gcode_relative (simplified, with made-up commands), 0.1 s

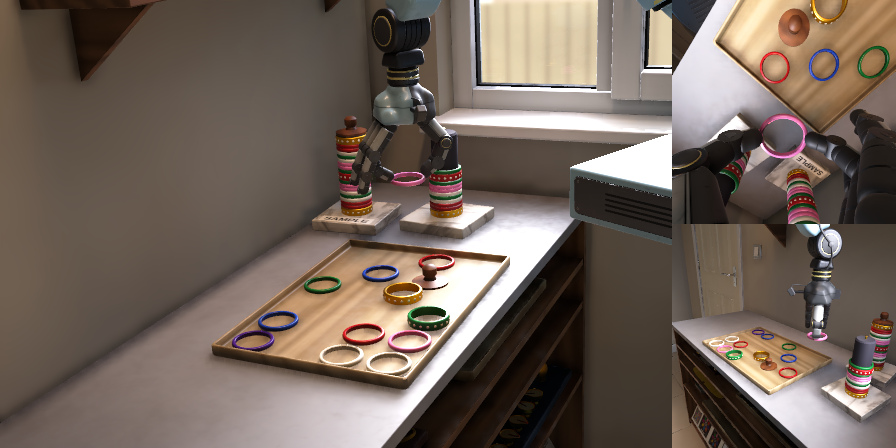R 627 164 165, 0 1 -100, 41 91 1, 53, tips 0 -39 163, 30 95 176, 0 37 166, -30 96 176. Camera -700 1263 671, 78 -54 -33, -59 -80 -8

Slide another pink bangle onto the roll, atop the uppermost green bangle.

G91 G1 X7.2 Y-16.4 Z14.3 A-0.2 B0.0 C0.1 S37.3
